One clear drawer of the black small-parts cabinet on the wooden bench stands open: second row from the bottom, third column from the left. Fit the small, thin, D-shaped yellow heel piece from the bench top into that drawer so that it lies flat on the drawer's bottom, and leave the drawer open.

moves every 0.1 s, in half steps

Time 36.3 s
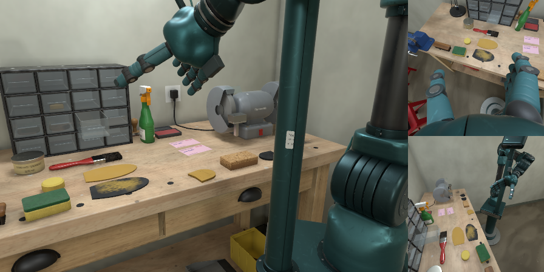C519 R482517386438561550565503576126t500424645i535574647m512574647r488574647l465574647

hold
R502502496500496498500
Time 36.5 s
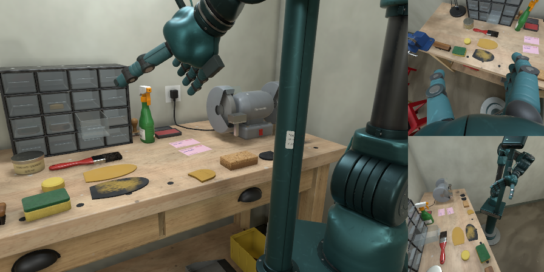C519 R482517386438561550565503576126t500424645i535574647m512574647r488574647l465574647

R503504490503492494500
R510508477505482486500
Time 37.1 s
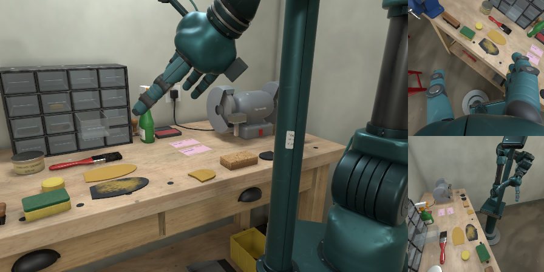C519 R488523373439571535532481593126t500424645i535574647m512574647r488574647l465574647

R548530414522424460500
R554532417524420458500
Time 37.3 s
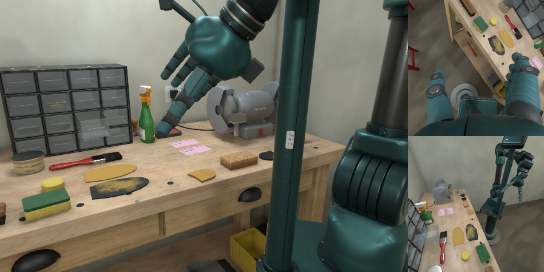C519 R493526364441577526504471596126t500424645i535574647m512574647r488574647l465574647

R560532419524418460500
R567532424524416462500
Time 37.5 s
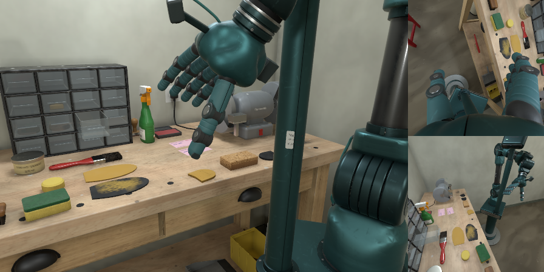C519 R499529356446582517473464589126t500424645i535574647m512574647r488574647l465574647

R575530433523414464500
R580526443523414466500
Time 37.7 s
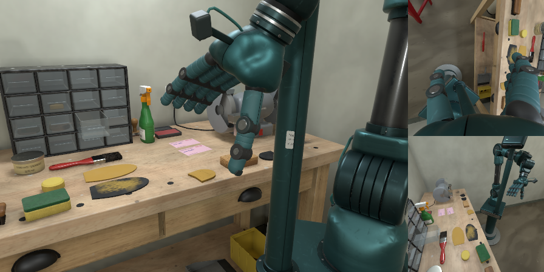C519 R506532349452587509445462574126t500424645i535574647m512574647r488574647l465574647

R585524450521412468500
R590524460521410470500
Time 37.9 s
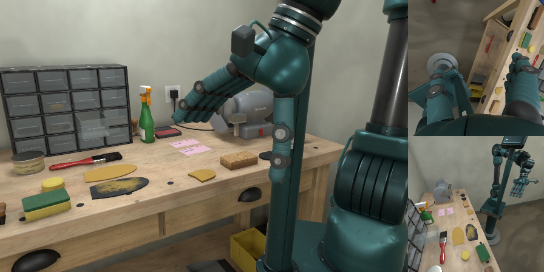C519 R515534344459591503422464551126t500424645i535574647m512574647r488574647l465574647

R595524471521408472500
R600520483518408476500
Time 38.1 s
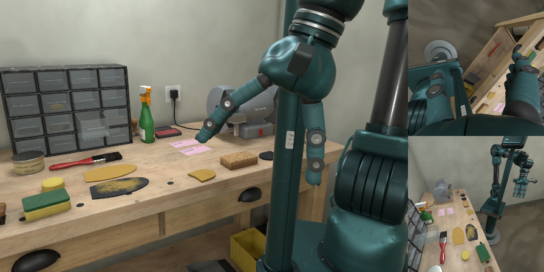C519 R524537342467594499408468522126t500424645i535574647m512574647r488574647l465574647

R603520496516408475500
R604518510516408477500
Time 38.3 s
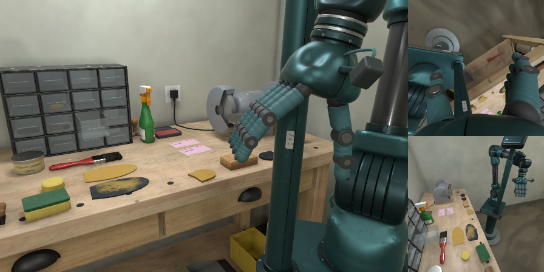C519 R535539342475597495404475490126t500424645i535574647m512574647r488574647l465574647

R602518524516410479500
R599516539514410481500
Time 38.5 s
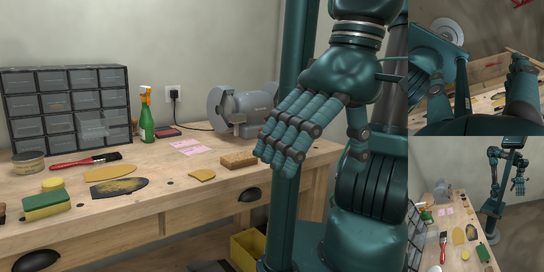C519 R545540344483598494410482461126t500424645i535574647m512574647r488574647l465574647

R595516555514410483500
R587516575514410483500
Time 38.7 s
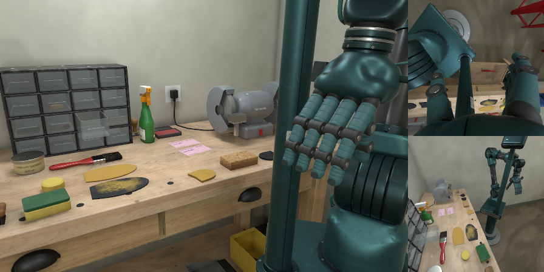C519 R554542350490599494426489434126t500424645i535574647m512574647r488574647l465574647

R580516588516414483500
R569514595514428483500
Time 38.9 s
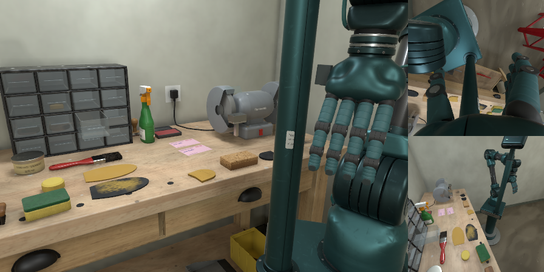C519 R561544359496600497447496415126t500424645i535574647m512574647r488574647l465574647

R557514598514444483500
R545512597512462483500
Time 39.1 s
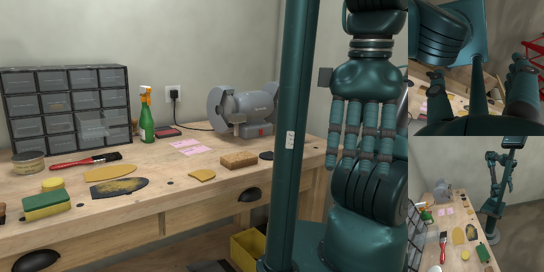C519 R567545368501600501463501407126t500424645i535574647m512574647r488574647l465574647

R534510584510484483500
R527506573505502484500
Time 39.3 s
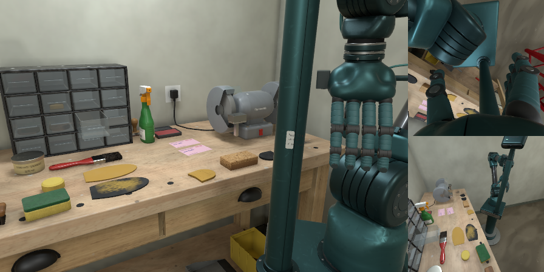C519 R570546376506600503468505406126t500424645i535574647m512574647r488574647l465574647

R520504564505514486500
R514502560503522490500
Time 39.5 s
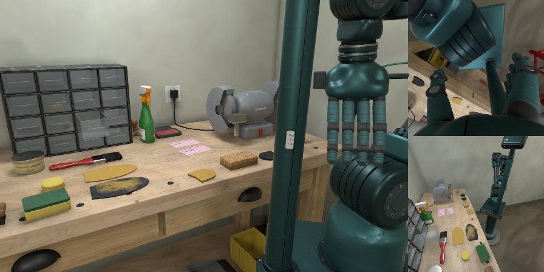C519 R572546382511599504463507407126t500424645i535574647m512574647r488574647l465574647

R509502555501530492500
R503502553502534496500
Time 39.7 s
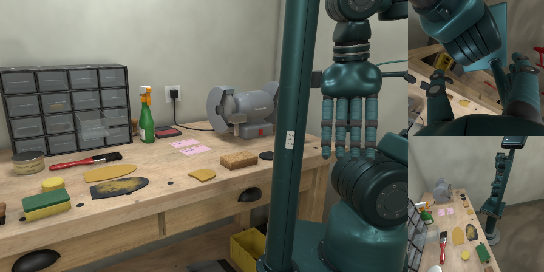C519 R573546387513599502454507411126t500424645i535574647m512574647r488574647l465574647

R491502553504532502500
R483502557507530507500
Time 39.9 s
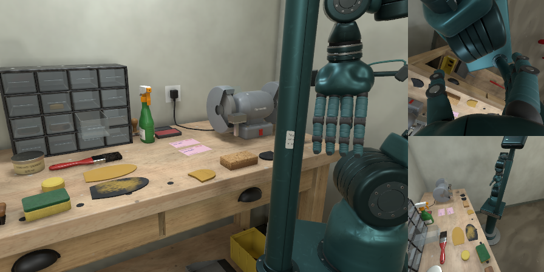C519 R572546392512599501445508417126t500424645i535574647m512574647r488574647l465574647

R468504563511528513500
R438504585518522524500
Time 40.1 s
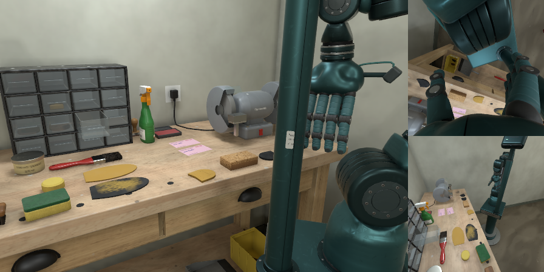C519 R569546399508600503438507422126t500424645i535574647m512574647r488574647l465574647

R406500604525516534500
R385496612528508539500
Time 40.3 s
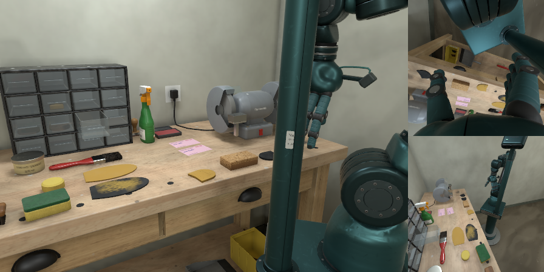C519 R559546409496599511434506425126t500424645i535574647m512574647r488574647l465574647

R373494609528502539500
R361500607523498536500
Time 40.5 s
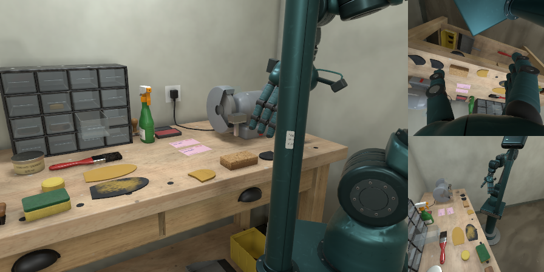C519 R546546420485597520433505426126t500424645i535574647m512574647r488574647l465574647

R360510601511498531500
R366530598498500524500
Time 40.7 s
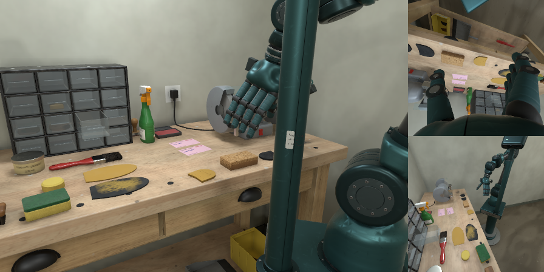C519 R532547429476595522434500425126t500424645i535574647m512574647r488574647l465574647

R373550592488502517500
R386568582479502508500
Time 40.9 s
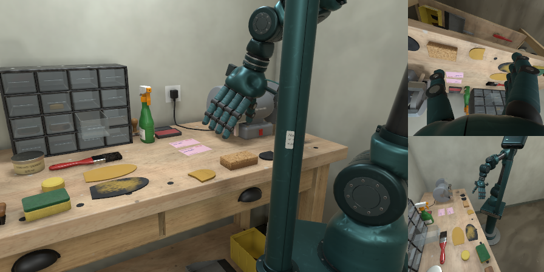C519 R520553438472595517434494426126t500424645i535574647m512574647r488574647l465574647

R399578567472502501500
R409594554469502493500
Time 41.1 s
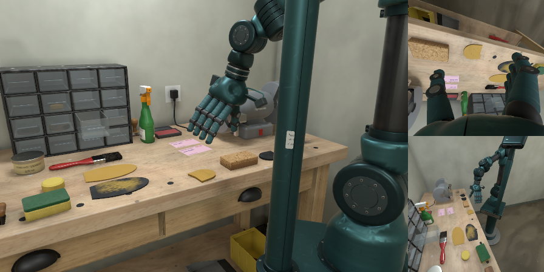C519 R511561444473596507433487427126t500424645i535574647m512574647r488574647l465574647

R414610540469504483500
R430616521478506476500
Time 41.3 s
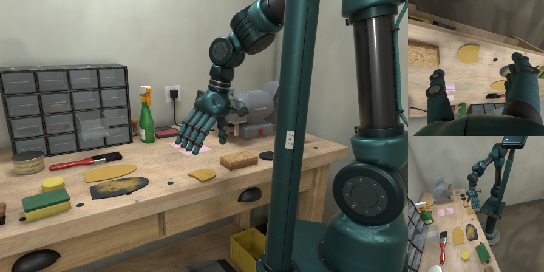C519 R503572447480598497431484429126t500424645i535574647m512574647r488574647l465574647

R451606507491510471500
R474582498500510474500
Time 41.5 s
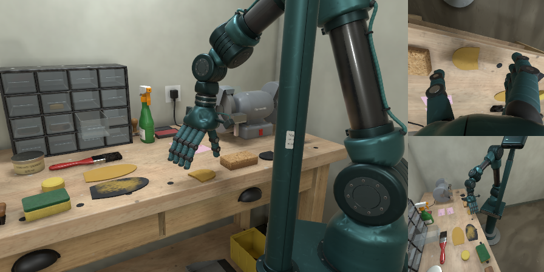C519 R499582447490599495428490432126t500424645i535574647m512574647r488574647l465574647

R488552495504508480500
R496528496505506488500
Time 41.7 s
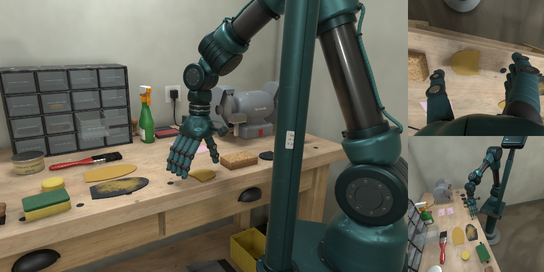C519 R498586447496600497426495433126t500424645i535574647m512574647r488574647l465574647

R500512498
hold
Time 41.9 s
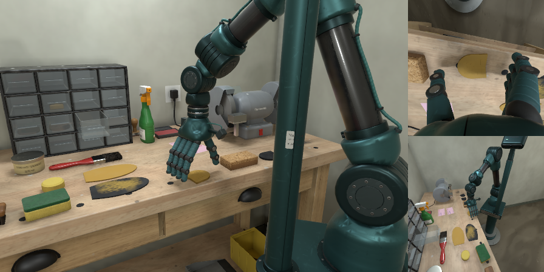C519 R498587446498600498425497434126t500424645i535574647m512574647r488574647l465574647

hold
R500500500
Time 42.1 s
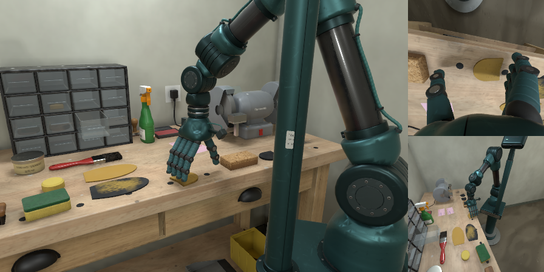C519 R498587446497600498425497434126t500424645i535574647m512574647r488574647l465574647

R498500500
R486502495
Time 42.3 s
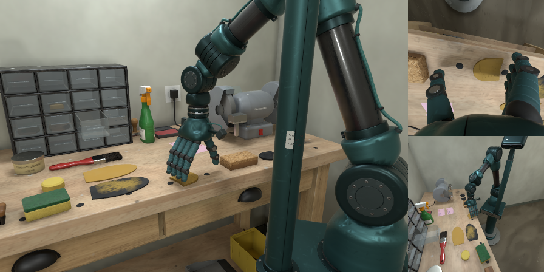C519 R498587446497600498425497434126t500424645i535574647m512574647r488574647l465574647

R471502487
R454502478
